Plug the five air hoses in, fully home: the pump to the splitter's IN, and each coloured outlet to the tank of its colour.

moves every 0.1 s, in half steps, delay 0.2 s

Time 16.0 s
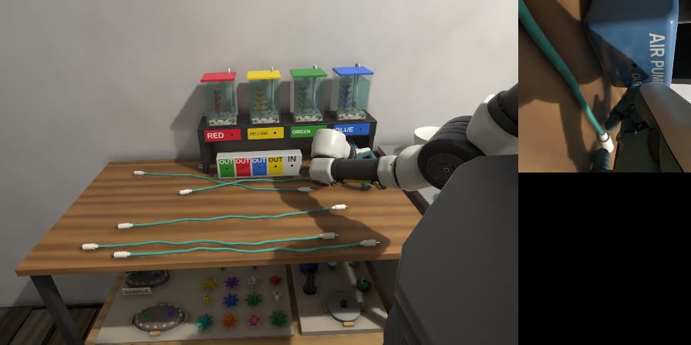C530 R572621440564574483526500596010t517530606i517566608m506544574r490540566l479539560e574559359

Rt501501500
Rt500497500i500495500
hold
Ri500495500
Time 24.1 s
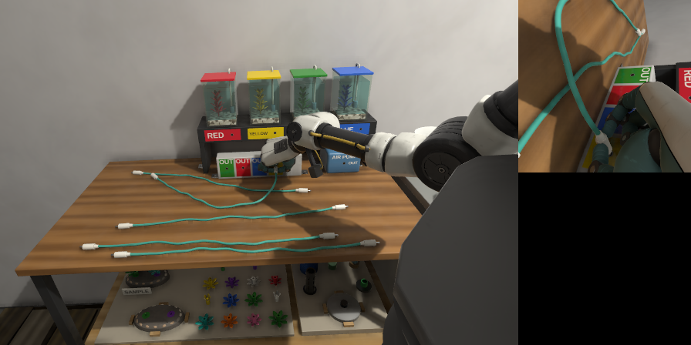C530 R505613450499581559400500498002t519533607i519556608m507545563r490543555l478542550e571559358

R504492517504486499500
R504492519504486499500
R503492522506488501500
R503492522506488501500
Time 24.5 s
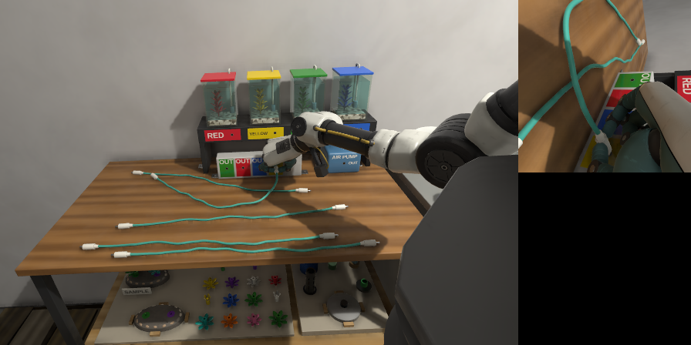C530 R506613451493579561401500488002t520533607i519556608m507545563r490543555l478542550e573558361

R504490519506490501500
hold
hold
hold
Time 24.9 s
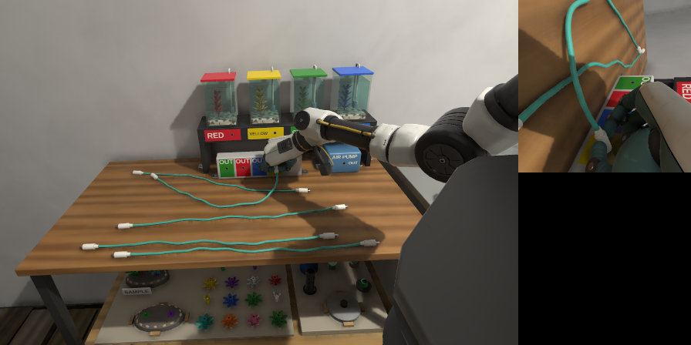C530 R505613452488578562402500481001t522534607i519556608m507545563r490543555l478542550e574557362

R501492509t497514492i503486491
R501494504t500499500i500499500
R500496500t500498500i500502500
R499498496t500495501i499504500
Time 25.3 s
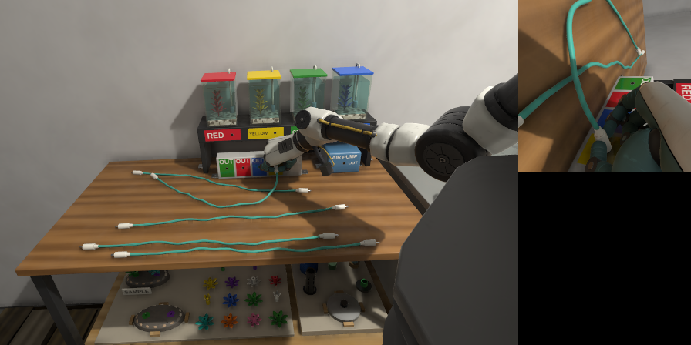C530 R505613452487578562402500481001t522534607i519556608m507545563r490543555l478542550e574557362

R500502486499508498500t499494500i499507499m500499503r500499502l500499501
R502502474500518500500t497496500i499507500m500499506r500498506l501498505
R500500468500524500500t496500499i499504500r500499504l500499504
R503500469500522500500i500501500m500500506r500497504l501498504
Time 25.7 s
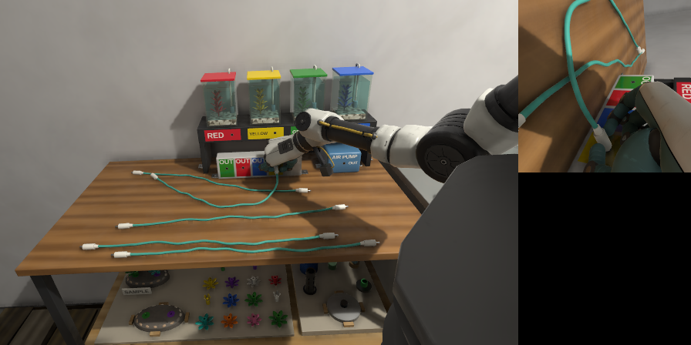C530 R506614452489577562402500483007t522530607i518560608m507544563r490543556l478542551e574558361

R501498480500514500500i500499500m500500506r500499505l500499504
Rt499501500l500499504
hold
Rr500500502l500500502
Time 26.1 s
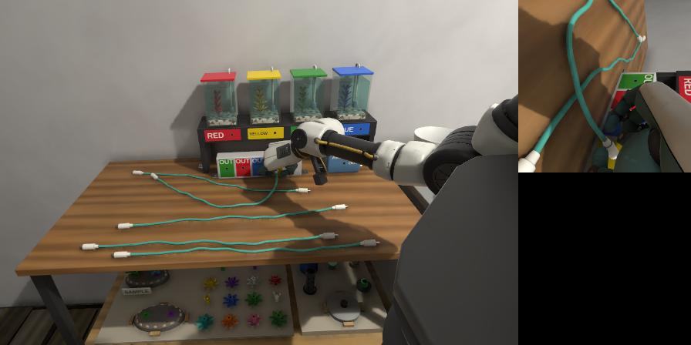C530 R506614447498578563400500497009t518530606i518564608m507543572r490540563l479539557e574562354

hold
Rr500500501
hold
R499496498503502501500
R498496501
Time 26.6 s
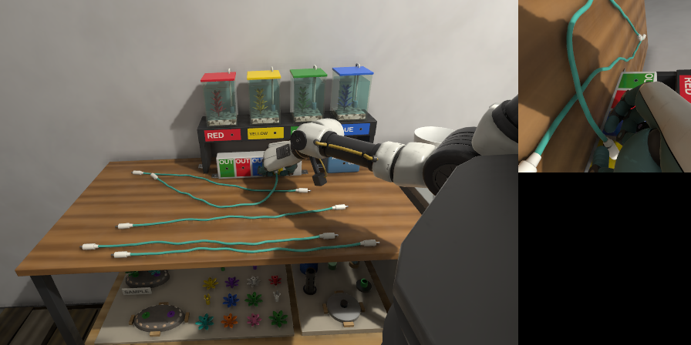C530 R506614447498578563400500497008t518531606i518564608m507543574r490540566l478539560e574562354

Rt500505500i501495500
R500496500
Ri501495500
Ri500495500
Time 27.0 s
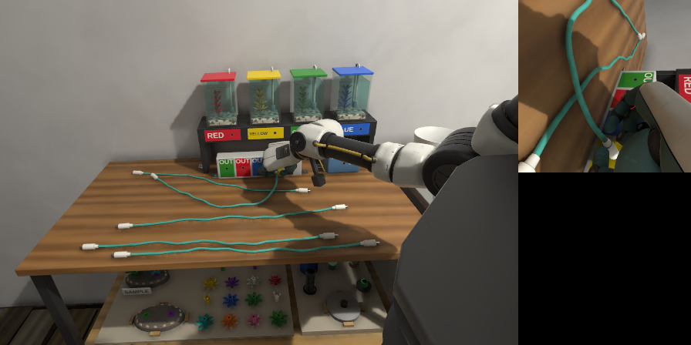C530 R506614447498577564400500498005t518533607i518561608m507543574r490540566l478539560e574562354

Ri500495500
Rt499496500i500495500
Rt500499499i501498499
Rt500505497i501494496m500500498r500501498l501500498
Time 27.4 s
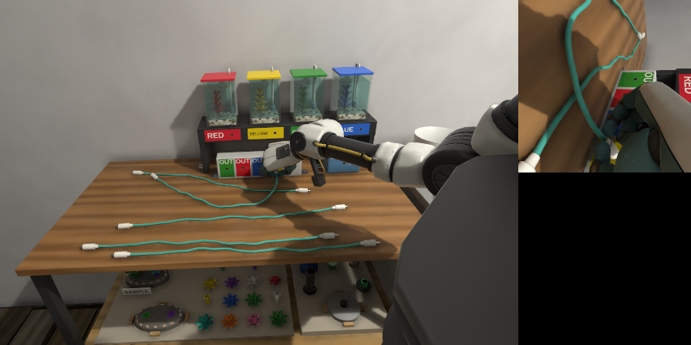C530 R506614447498577564400500498000t518536607i518556608m507543574r490540566l478539560e574562354

Rt501511495i502491494m500500497r500500497
Rt501511495i502490494m500500497l501501497
Rm500500497r500500497
R500494500t501511495m500500497r500500497l501500497
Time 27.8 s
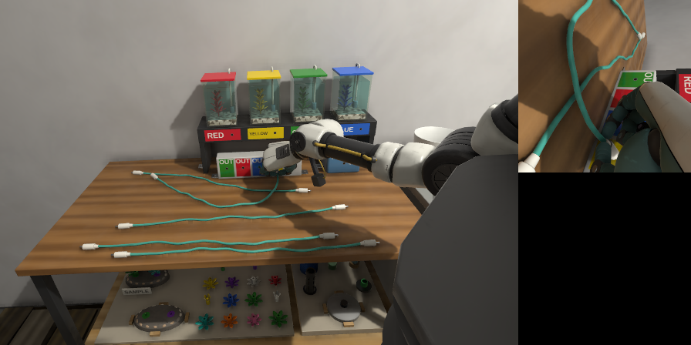C530 R506614447498577564400500498000t518536606i519554608m507544571r490540564l479539558e574562354

R501494502i502489494m500500497r500500497l500500498
R502494506m500500497r500500497l500500498
R501494509m500500497r500500497l500500498
R501492512
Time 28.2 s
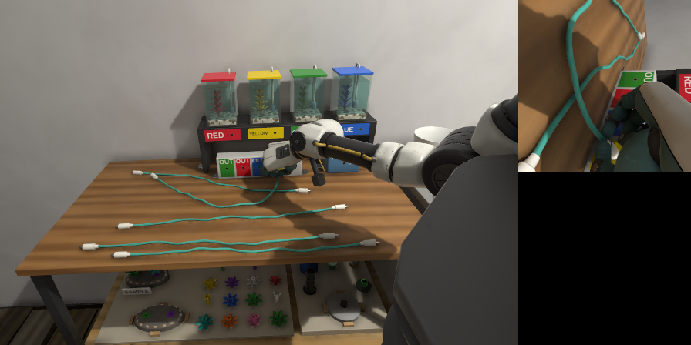C530 R506615448498577564400500498000t518536606i520554608m507544568r490540560l479540555e574562354

R500490514m500500497r500501498l500501498
R500488517
R499486520
R500484522m500501499r499501499l500501499
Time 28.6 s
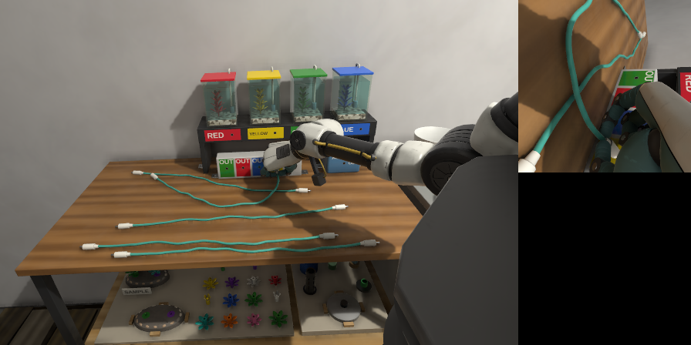C530 R506615448498578563400500498000t519537605i521553608m507544564r490541558l479541552e573561355

R501482523
R503480525
R501480526r500501499
R501480526
